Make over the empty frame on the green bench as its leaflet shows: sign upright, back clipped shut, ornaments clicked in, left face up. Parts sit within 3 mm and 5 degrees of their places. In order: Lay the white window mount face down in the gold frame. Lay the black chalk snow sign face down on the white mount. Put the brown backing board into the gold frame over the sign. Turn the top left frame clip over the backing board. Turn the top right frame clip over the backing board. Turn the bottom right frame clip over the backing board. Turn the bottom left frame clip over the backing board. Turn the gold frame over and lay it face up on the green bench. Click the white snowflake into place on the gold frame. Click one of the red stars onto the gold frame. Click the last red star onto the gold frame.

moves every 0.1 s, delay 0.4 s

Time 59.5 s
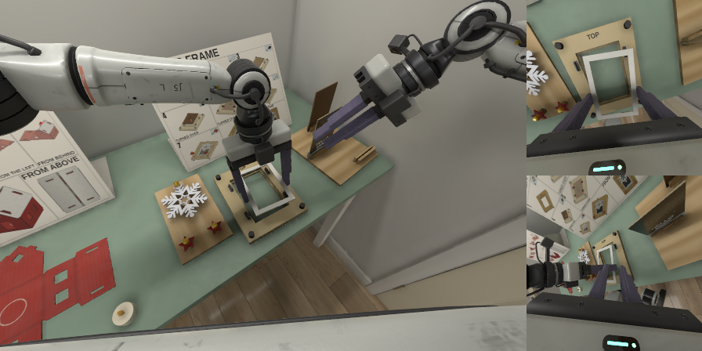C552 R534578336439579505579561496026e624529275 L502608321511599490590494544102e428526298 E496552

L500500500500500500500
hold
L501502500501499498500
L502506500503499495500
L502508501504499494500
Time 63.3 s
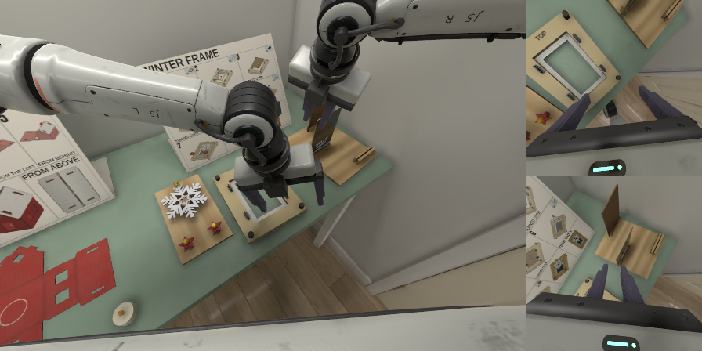C552 R533577353517589543581512443030e591507296 L519601306533594511594468491117e424522297 E496552

R502503502501502498500 L505499493503506497500
L501500498
hold
hold
hold
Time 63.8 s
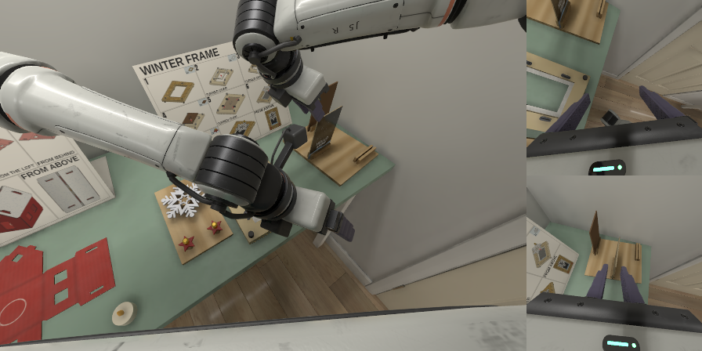C552 R533575357551576541563500422030e567505301 L530597293555582515575460447117e422522297 E496552

hold
R501502501
R504505502
R508510504
R510514506
R511516507499501500500
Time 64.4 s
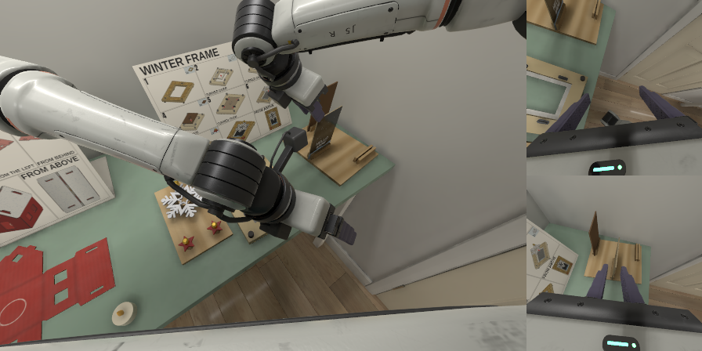C552 R534575357551575542563500422030e566505301 L530597292556582515574460446117e421523297 E496552

R511515506
R509511505
R506507503
hold
R500501500
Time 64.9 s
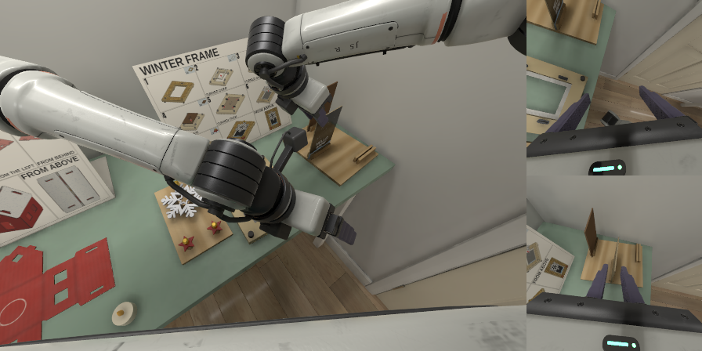C552 R538582360551576541562500422030e569508302 L530597292555582515574460446117e421523297 E496552

R500500500500500500470
hold
hold
hold
hold
hold
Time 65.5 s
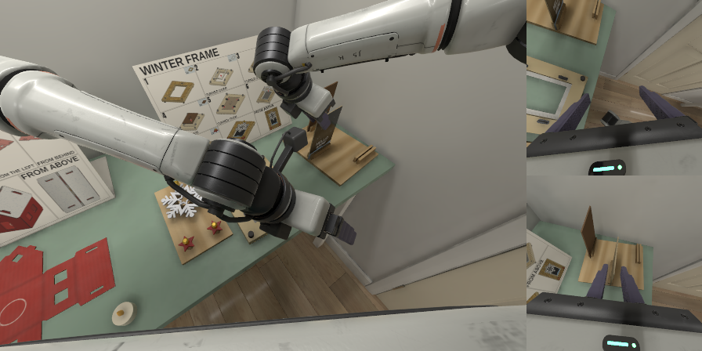C552 R541585361551576541562500422030e570510303 L530597293555582515574460446117e421523297 E496552

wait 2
R499496499
R498490499e499493498
R497483498e499488496
R496478497499499501500
R494479497498495505500
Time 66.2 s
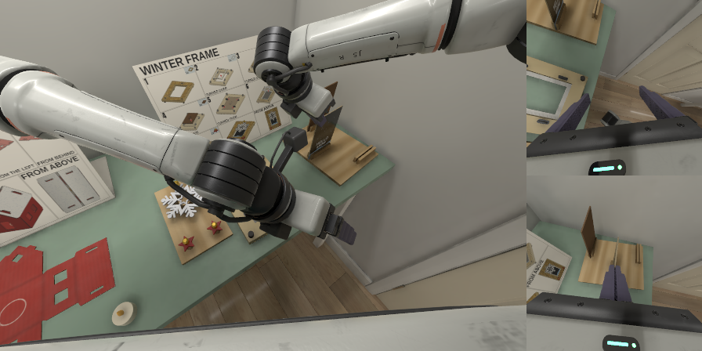C552 R541584361551576541562500422001e570510303 L530597292555582515574460446117e421523297 E496552

R493483497497490509500
R491491498495483514500 L498498503
R488498498493477519500 L495496509
R487501498491474523500 L488491520
R487502498491472524500 L481486530
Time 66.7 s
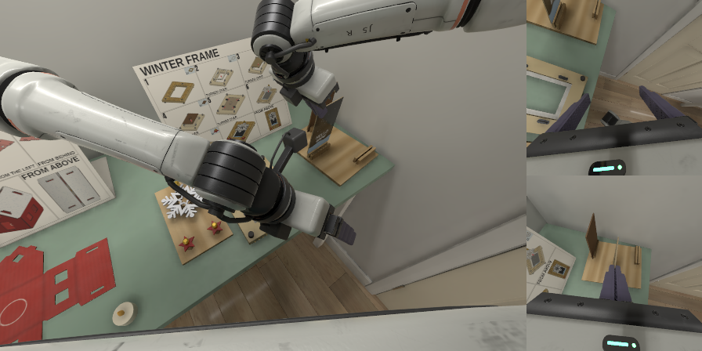C552 R539576360547578541565501424001e572505300 L530597292556582515574460446117e421523297 E496552

R487502497491472525500 L473481540
R487501496491472525500 L468478546
R487501493491472524500 L465477548
R487502489492471524500 L464479546
R486504484492471524500 L467485538
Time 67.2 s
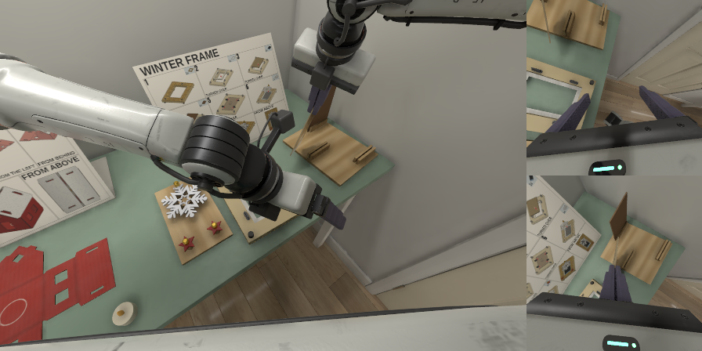C552 R531574359492592538588524460001e602513292 L523593303556582515574460446117e411520292 E496552

R486505479492472524500 L474491529
R486506475492474523500 L484498518
R488506474493476520500 L492502509
R491505479495482515500 L497503504
R494504486497489509500
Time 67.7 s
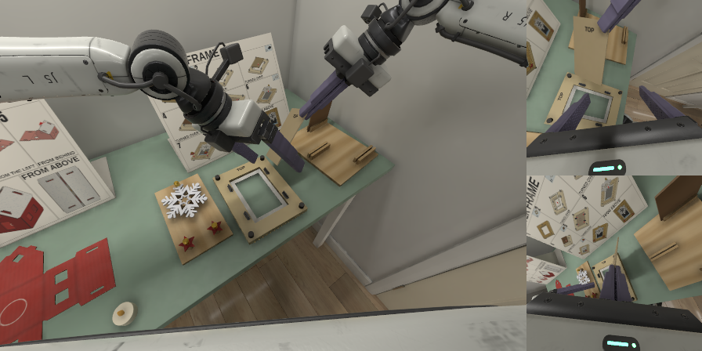C552 R525575354443582508582558496001e610528290 L507582325556582515574460446117e399522287 E496552

R497502492498494504500
hold
hold
hold
L502504501
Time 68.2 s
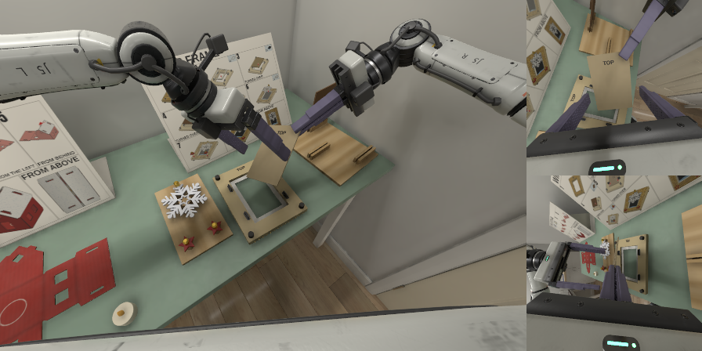C552 R519578342423558474556582515001e606541293 L502582330556582515574460446117e398523286 E496552

L505508502500499500500e505498503
L508513503
L510514503
L508513502
L505508502
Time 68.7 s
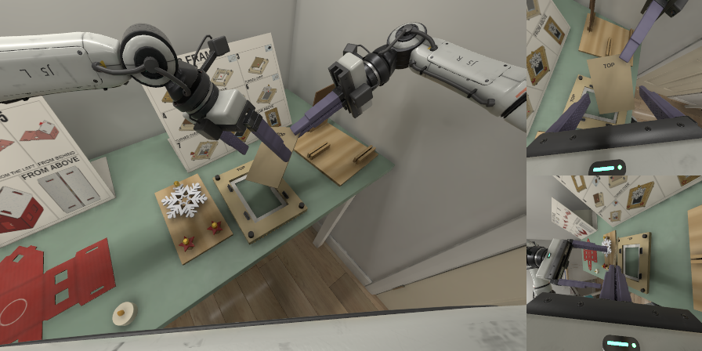C552 R519578342423557473556582515001e606541293 L503584330555582515574460446117e398524286 E496552

R500500500 L503504501
hold
hold
L500500500500500500482
hold
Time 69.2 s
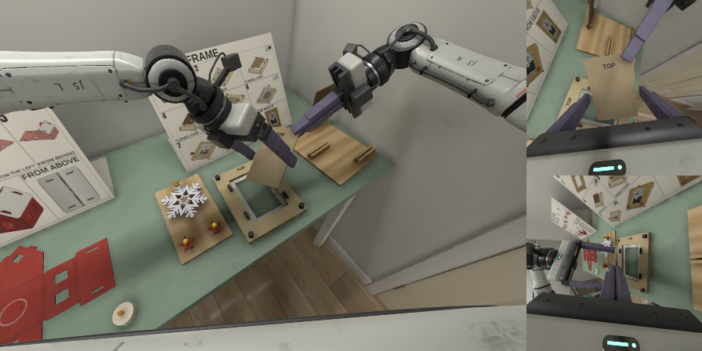C552 R519578342423557473556582515001e606541293 L507590332555582515574460446117e402525289 E496552

hold
hold
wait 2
L500499500
L500499500500500500497
hold
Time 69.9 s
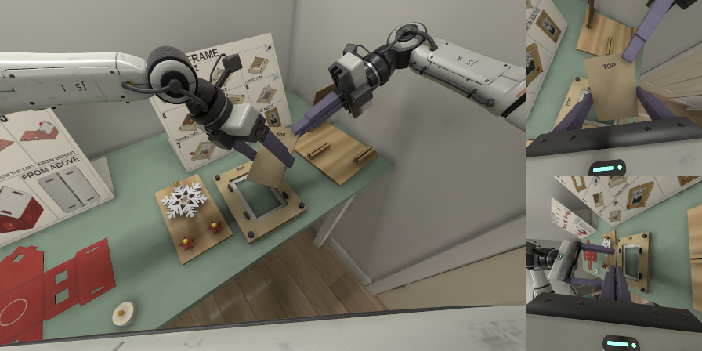C552 R519578342423557472556582515001e605541293 L507590332555582515574460446102e402525289 E496552

hold
R500501500501500500524
hold
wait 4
R500499501 L500501500500499500500
R504496502 L499504499497495502500
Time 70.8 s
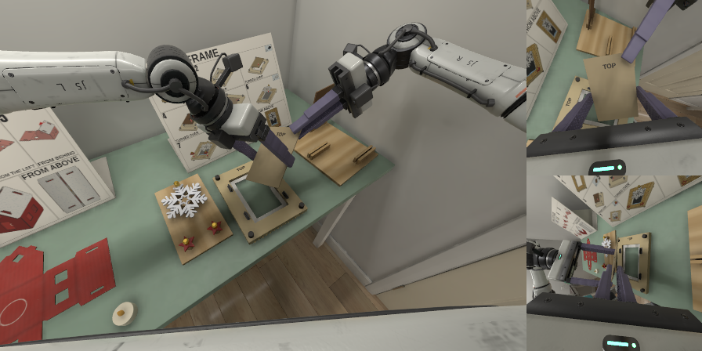C552 R519578342423557473555582515025e606541293 L507589332555582516574460446102e402525289 E496552

R510492504500501500500 L497507498494490505500
R516487508500502499500 L495513497489482508500
R517485513501504497500 L493517495484475511500
R511488522504509492500 L491521493481470514500
R504494531507515487500 L491522491479467515500
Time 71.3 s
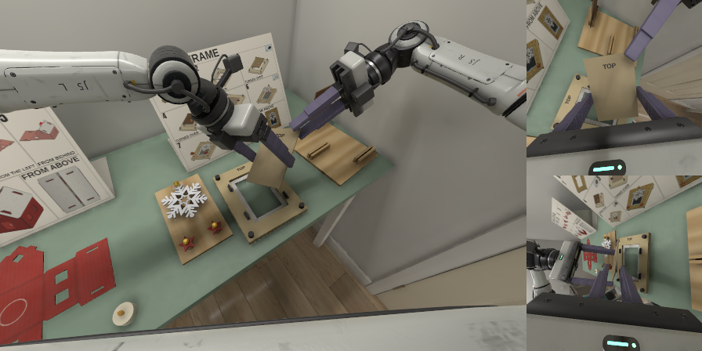C552 R521577342423558473556582515025e606541293 L506591331553584516578460452102e403524289 E496552

R500502540509521481500e497474501 L491523490478466515500
R500508546511526477500 L491523490480467515500
R504509546511527477500 L493521491483472513500
R508508542511524480500 L495519493487479509500
R508505532509518485500 L497516496493488505500
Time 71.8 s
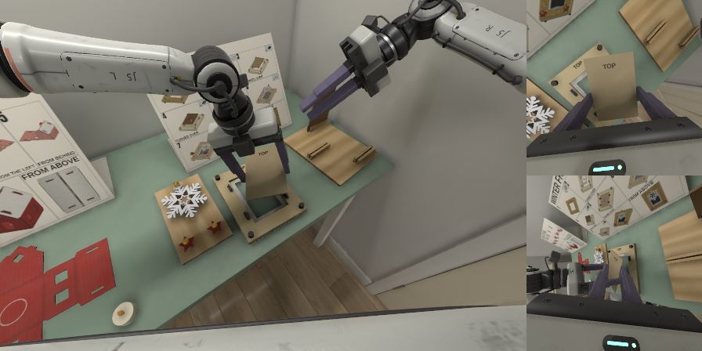C552 R526572357432573496573568507025e606531293 L501602327522598503596478518102e420519296 E496552

R506503520505512490500 L499511498497495503500
R503501509503506495500 L500505499499498501500
hold
hold
R500500500
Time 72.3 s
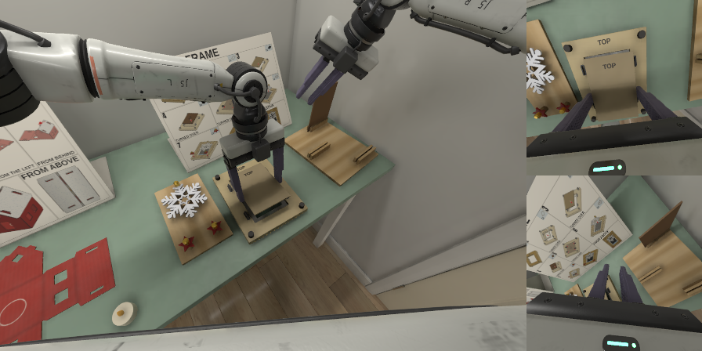C552 R529575375462588528589543486025e600521295 L499611324508599487586499551102e430522298 E496552

L500501501
L500504501503500498500
L501508501506500496500e490496498
L501508501505500496500
L500507501
L497505500
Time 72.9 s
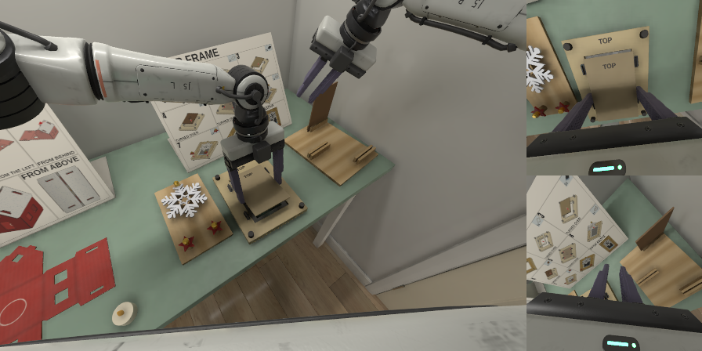C552 R530575377466589531590541484025e599520296 L499612324508599487586500552102e431523299 E496552

L494502501
L496502501499500503500
L499504501497501506500
L501504500497501505500
L501502500
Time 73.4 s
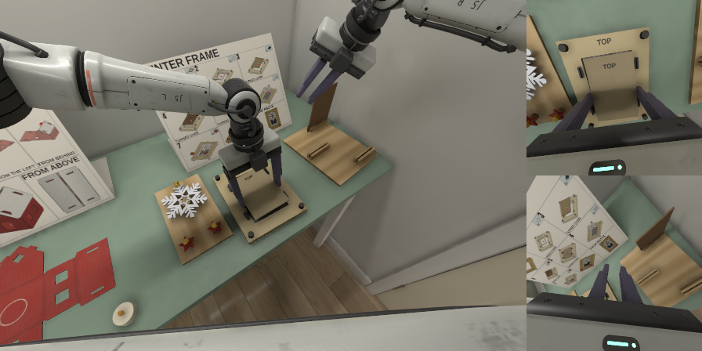C552 R530576377466589531590541484025e599520296 L499616324512599493585493552102e427523298 E496552

hold
L501500500500500500508
hold
L500500500
hold
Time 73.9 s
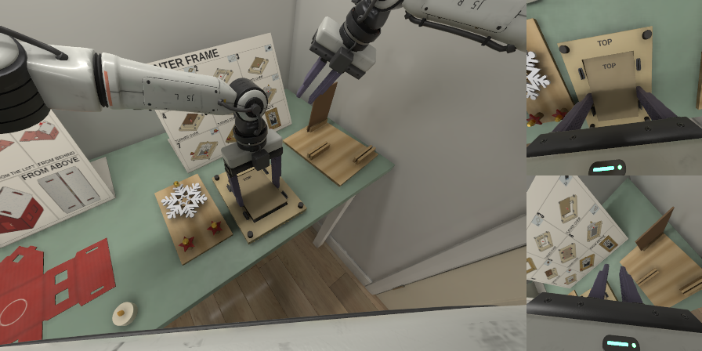C552 R530576377466589531590541484025e599520296 L498617325506599490586500551102e431524299 E496552

hold
hold
hold
hold
R501501504501504497504 L500494500
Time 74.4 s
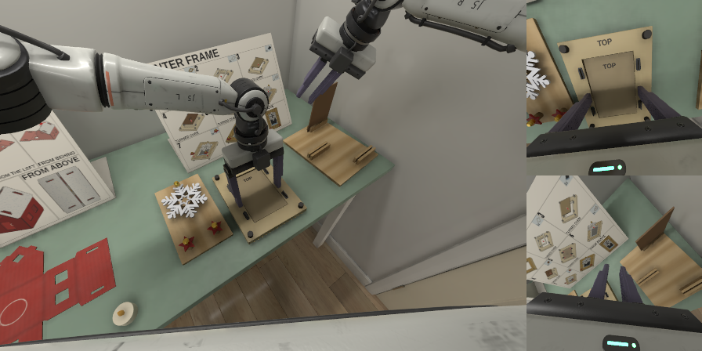C552 R530576377466589531590541484025e599520296 L498617325506599490586500551110e432525299 E496552

R503503508503508493500 L500487499500501500460
R505504512506514488500 L500478498503505499460
R508505516508520483500 L501472497508509496460
R509503517510524479500 L501470496513516493500
R509501516511526477500 L500470496517522491500
R509498513511527477500 L500472497519524490460
R507495509511526477500 L500476498518524491461
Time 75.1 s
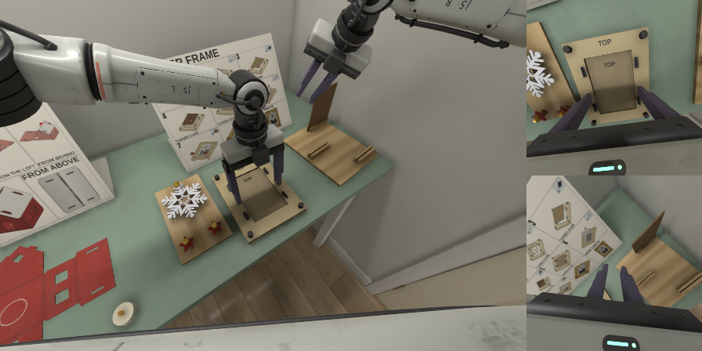C552 R531577380479590538591532474029e595517297 L498612324506599491588499548110e430521298 E496552

R506496507510523480500 L500482499514518493500
R506498505509518484500 L499489500509511495500
R506501504506512490500 L500495500504506498500
R505503504503506495500
R503502502501502498500
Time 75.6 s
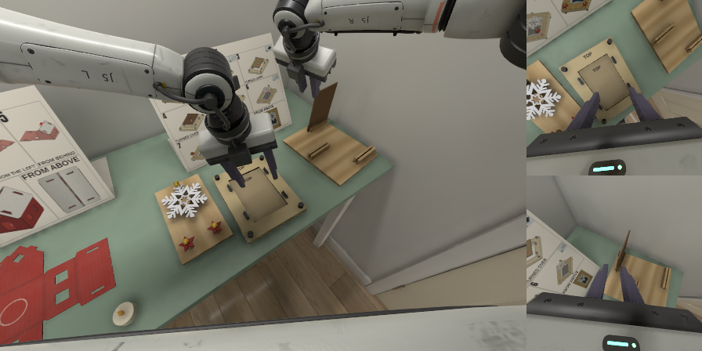C552 R536577387537578551577505437029e566511304 L498596323524596517596474507068e413511291 E496552

hold
R500500500500500500500
hold
hold
hold
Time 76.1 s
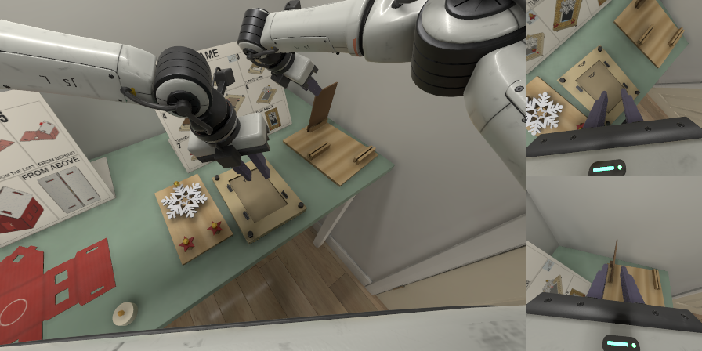C552 R538577389559565548563500423029e550518304 L498593323530593522595470494032e408511288 E496552

hold
R502502502
R504505504
R508509506
R511512508
R512513509
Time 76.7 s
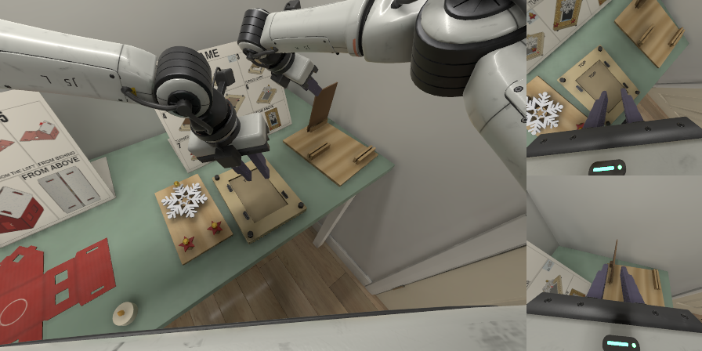C552 R539577390559565548563500423029e550518305 L498593323530593522595470494032e408511289 E496552

R511513509501500500500
R509510507
R506505505
R503502502
R500501500
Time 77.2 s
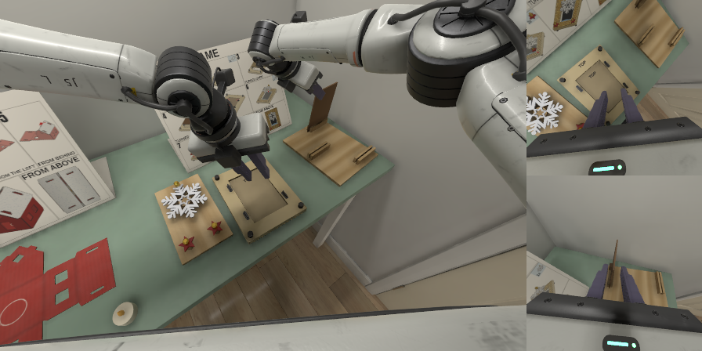C552 R544584394559565548563500422029e551522306 L498593323530593522595470494032e408511289 E496552

hold
R500500500500500500470
R500500500
hold
hold
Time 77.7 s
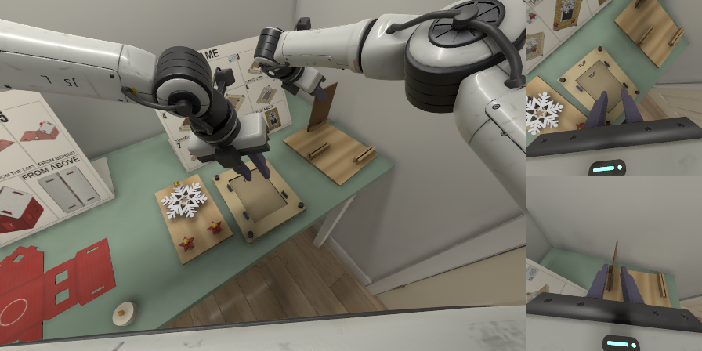C552 R546585395559565548563500422029e552524306 L498593323530593522595470494032e408511289 E496552

hold
hold
R499496499
R498490498
R497482497
R496477496499499501500
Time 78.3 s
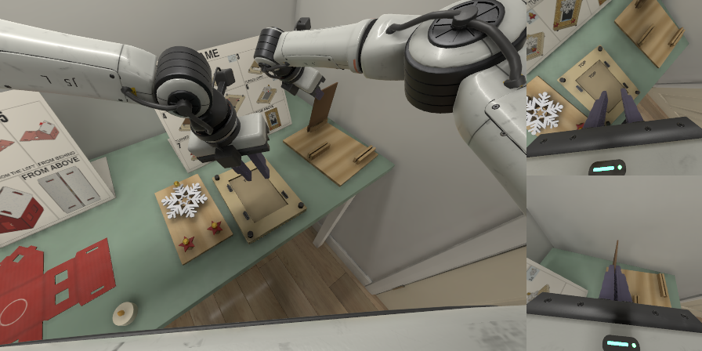C552 R546585395559565548563500422003e552524306 L498593323530593522595470494032e408511289 E496552

R492477494498495504500
R488480491496489508500 L500499500
R484487487493482513500e543471492 L499494499502503498500
R480493484491477518500 L498487499505507497500
R476497480489473521500 L498483499508509496500
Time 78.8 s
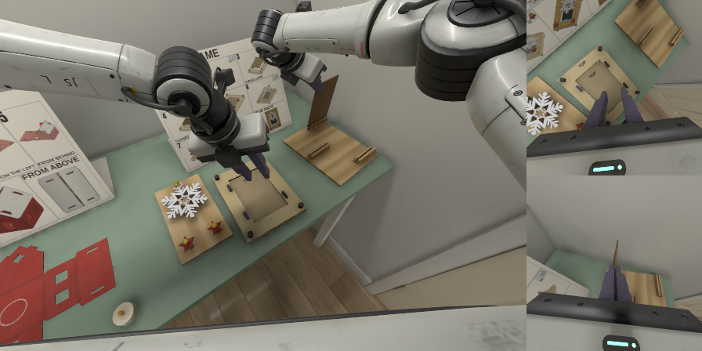C552 R544577394557566549564500423003e553519305 L498593323530593522595470494032e408511289 E496552

R475499478488471522500 L499483499509510496500
R475500476489470522500 L500489500506508497500e489498492
R475502473489470522500 L501495501504505498500
R477503470489471522500 L501498501
R478504468489471523500 L500499500500501500500
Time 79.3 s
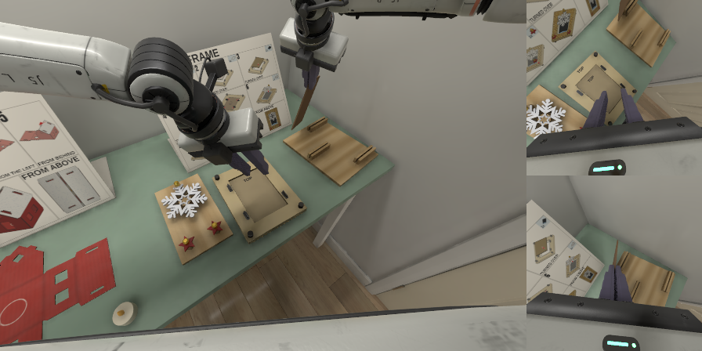C552 R532572384507586550589517458003e582508299 L497587322538588527592467479032e401511284 E496552

R479507465488470523500 L500500500
R482511462488470523500
R484516457489470522500
R486518454489471522500
R489520454490473521500
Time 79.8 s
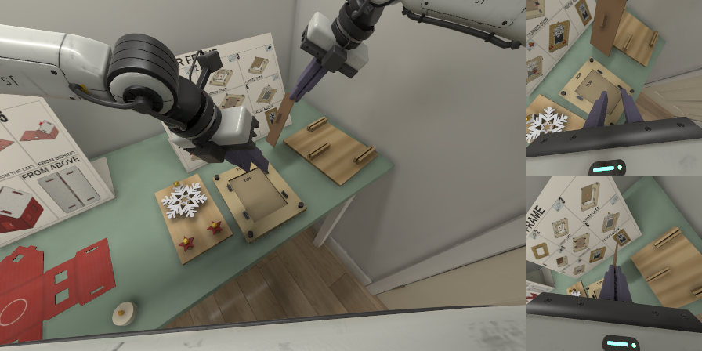C552 R520573369455586525588547498003e599519296 L498585322541587528590466473032e400510283 E496552

R492520458491476518500
R495516468493482513500
R496511479496488508500
R498506489498494504500
hold
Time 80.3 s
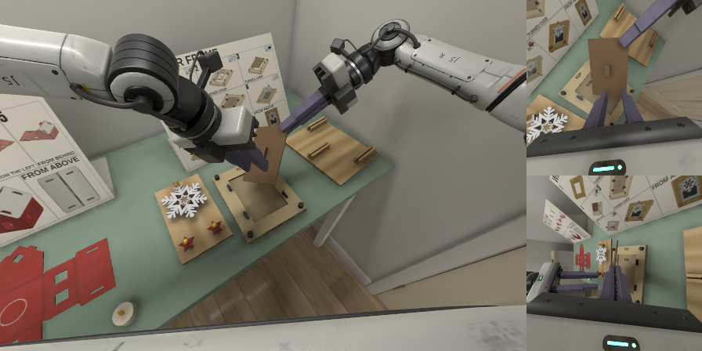C552 R513582345424560475555580525003e601540296 L498585322541587528590466473032e400510283 E496552

hold
hold
L501503501
L503506502
L505510504
L505514505
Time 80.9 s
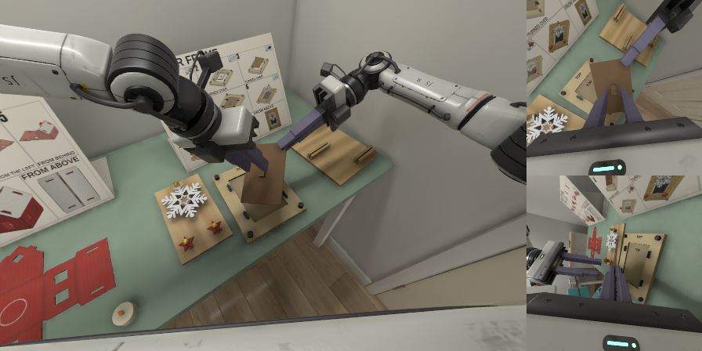C552 R512586337423549460541587528003e598548297 L498585322541587528590466473032e400510283 E496552

L505515504499500499500
L506512504
L504509503500500500500
L502505501
L501502500
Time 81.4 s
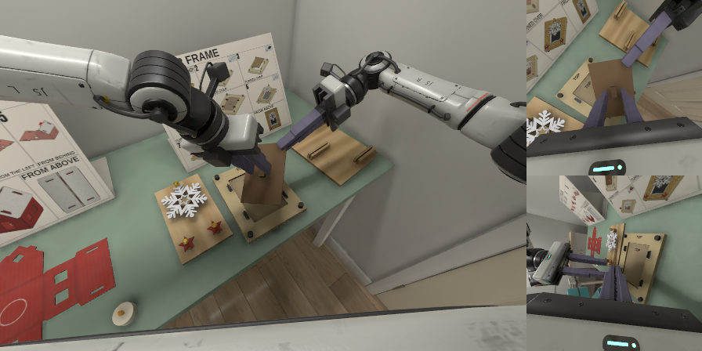C552 R511586337423550461542587528003e598548297 L500590324541587527590466474032e402512286 E496552

hold
hold
L500500500500500500476
hold
hold
hold
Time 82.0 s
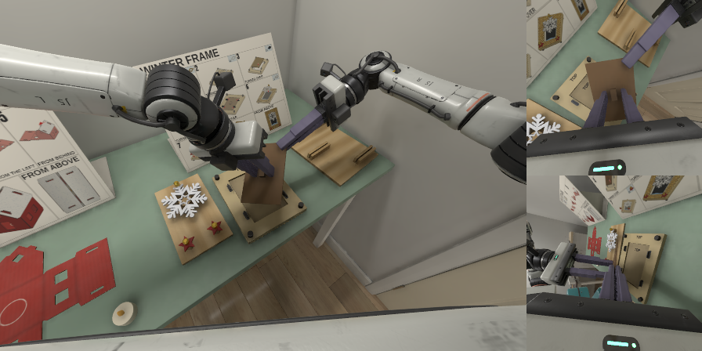C552 R512586337423550461542587528003e598548297 L502594325542587527590465474032e404515288 E496552

hold
hold
hold
L500500500500500500494
hold
hold
R500500500500500500523
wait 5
R503498501 L500502501499497501500
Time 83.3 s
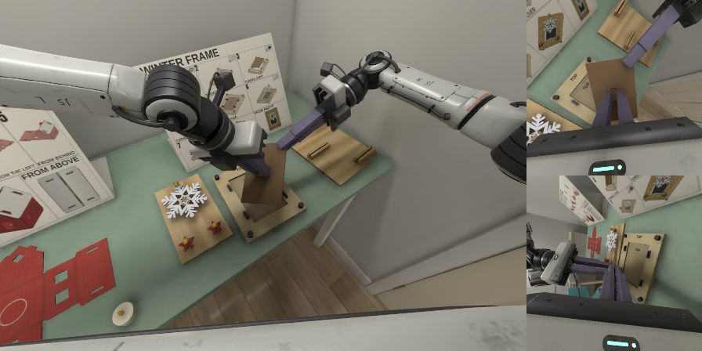C552 R512586337423550460542587528003e597548297 L501594325541587527590465474013e404515288 E496552

R507496503 L499505501496493503500
R513492506 L497510502491486506500
R520489509 L495515502485478509500e530494512
R524492504501500501500 L493521502480472512500e539497515
R525503495501501502500 L494522502479469513500
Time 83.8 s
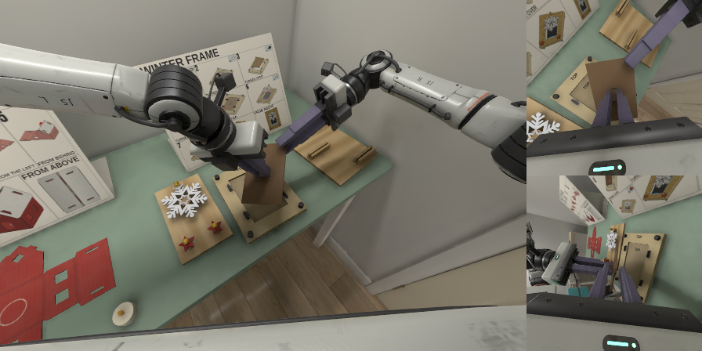C552 R513585338423550460542587528026e598548297 L501595325538588527592466479013e406514289 E496552

R522516483502503505500 L495523500480470512500
R518528472503506507500 L496522500484475510500
R516535466505509511500e546519454 L497518500489483507500
R516537465507512515500e544517446 L499513500495492504500
R517536467508514517500 L500507501499497502500
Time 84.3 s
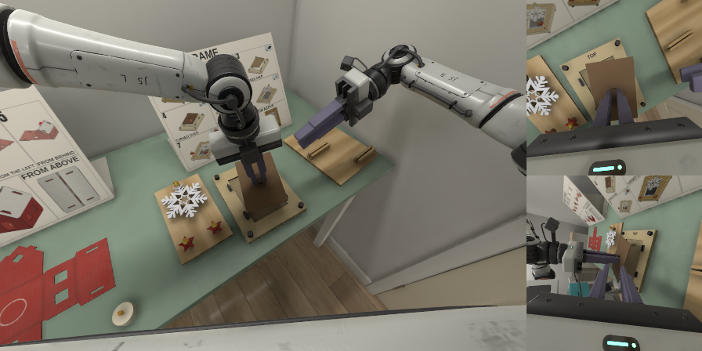C552 R524584338421548462540587528026e602547295 L499604326512599508594486530013e421514294 E496552

R516532470508514518500 L500503500
R513526477507513516500 L499501500500500500500
R509518484506510512500
R505510491504506507500
R502504497
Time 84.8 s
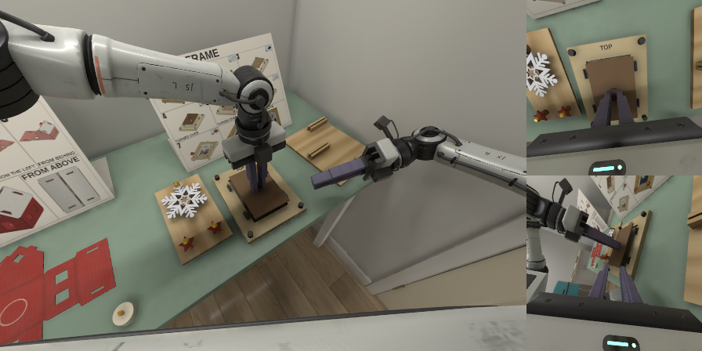C552 R533603320406530486524592533026e625557269 L498612326502600496586500552013e432520298 E496552

hold
R500501500
hold
L500501500501500497500
L501505500502499494500
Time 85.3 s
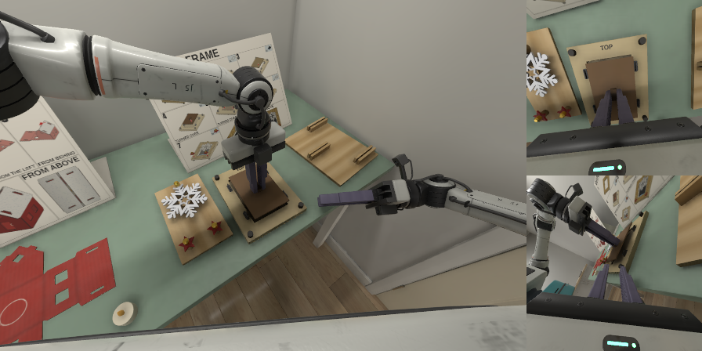C552 R536609314401515500514592537026e630560256 L498612326502600495586500551013e432520298 E496552

L501507500502499493500
L501507500
L499505501
L495503501
L494502501499500501500
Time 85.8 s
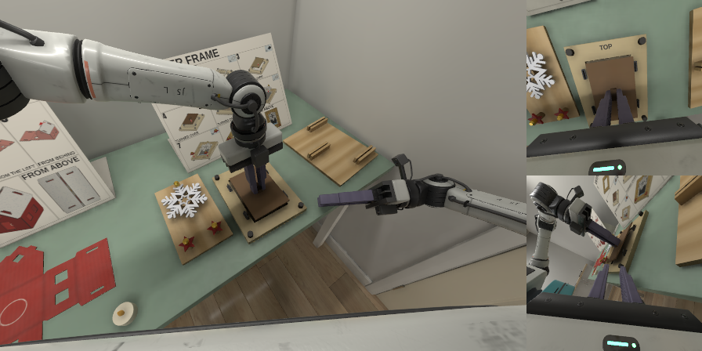C552 R536610314401515500514592537026e630561256 L498613326508600497585495552013e429521298 E496552

L498503501498500504500
L501504500498500506500
L501504500500500505500
L501503500502500503500
L501502500503500502500
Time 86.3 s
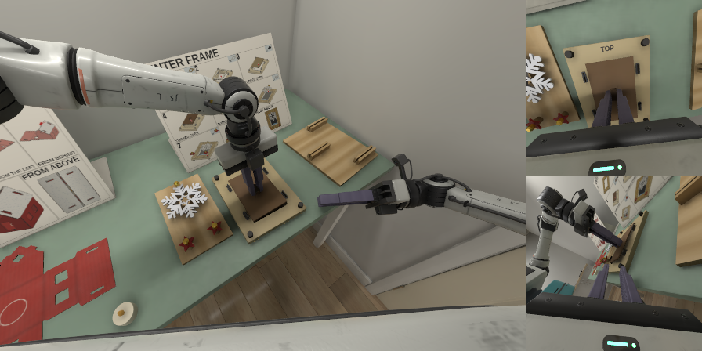C552 R536610314401515500514592537026e630561256 L496616327509600497585494552013e426522298 E496552

L501502500
L500501500
L500500500500500500510
L500500500500500500509
hold
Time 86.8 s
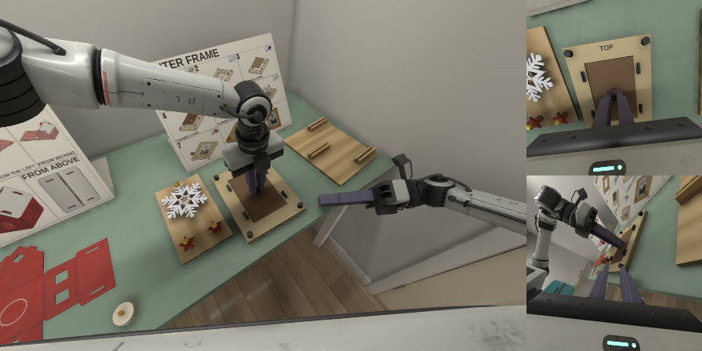C552 R536610314401515500514592537026e630561256 L497618327501600499585500552013e432522299 E496552

hold
hold
hold
hold
hold
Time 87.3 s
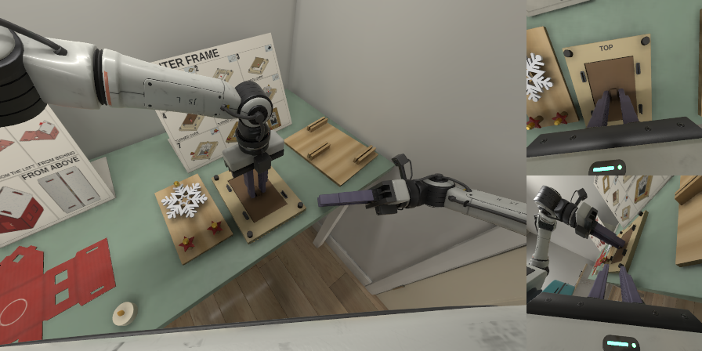C552 R536610314401515500514592537026e630561256 L497618327501600498585500552022e433522299 E496552

L499496500
L498492500500500500496
L491490502
L481490503501500501500
L468493505
L460497507
L465499506
L476500504500500501500
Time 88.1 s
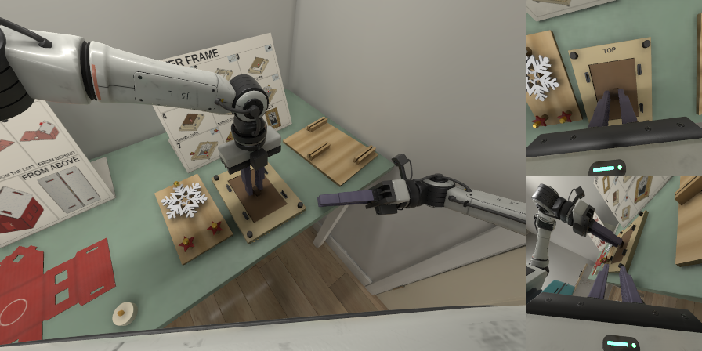C552 R536610314401515500514592537026e630561256 L493614327501600499585500552018e429520298 E496552

L488500502
hold
hold
hold
L500505500
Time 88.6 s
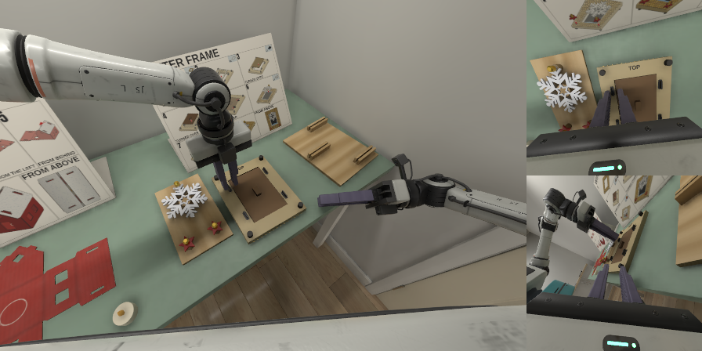C552 R536610314401515500514592537026e630561256 L478613330500600500585500552018e418519295 E496552

L499509500501500500500
L499510500
L499508500500500500482
L500505500
hold
hold
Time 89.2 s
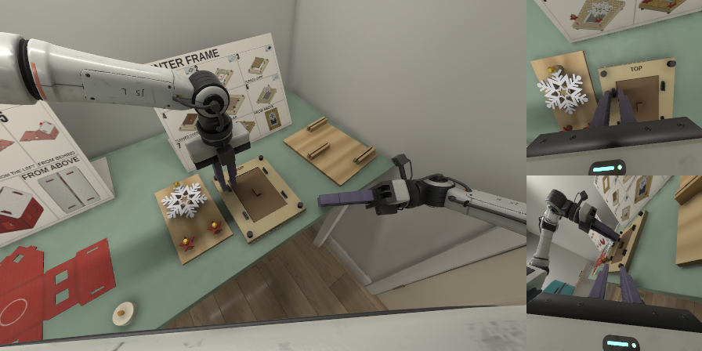C552 R536610314401515500514592537026e630561256 L477615330500600500585500552018e417520295 E496552

L500501500
L500505500
L500509500500502500500
L501510500500512500500
L502510500500524500500
L503510500500537500500e503506502
